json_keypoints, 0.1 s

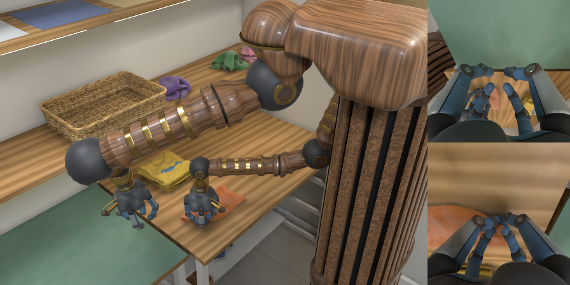R 486 120 21, 7 -3 -100, 71 71 2, 2, tips 0 -7 178, 12 2 179, -2 15 178, -22 1 173. L 585 330 127, 0 -22 -98, 71 69 -15, 38, tips 0 29 179, 29 0 178, 0 -28 179, -28 0 178. Base. Camera -407 936 1196, 59 -59 -55, -72 -69 -3
{"right": {"points": [478.5, 124.1, 140.7, 478.6, 112.4, 20.7, 494.4, 128.1, 21.3], "thumb": [0.0, -7.2, 178.3], "index": [12.0, 1.8, 178.9], "middle": [-1.6, 14.7, 178.1], "ring": [-21.5, 1.1, 173.2]}, "left": {"points": [585.0, 356.2, 243.7, 605.8, 350.2, 122.2, 564.9, 310.4, 130.8], "thumb": [0.0, 29.0, 178.7], "index": [28.8, -0.3, 178.5], "middle": [-0.1, -28.2, 178.6], "ring": [-28.1, -0.2, 178.5]}, "base": [0.0, 0.0, 0.000]}

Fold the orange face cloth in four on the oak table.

{"right": {"points": [468.4, 122.3, 144.5, 478.6, 112.9, 24.8, 492.6, 127.1, 26.6], "thumb": [0.0, 23.6, 155.2], "index": [-31.9, -0.4, 141.9], "middle": [0.2, -27.3, 144.2], "ring": [7.2, 0.3, 153.3]}, "left": {"points": [584.8, 356.0, 244.0, 605.8, 350.1, 122.4, 564.6, 310.1, 131.1], "thumb": [0.0, 29.1, 178.7], "index": [29.1, -0.3, 178.6], "middle": [-0.1, -28.3, 178.7], "ring": [-28.5, -0.2, 178.6]}}
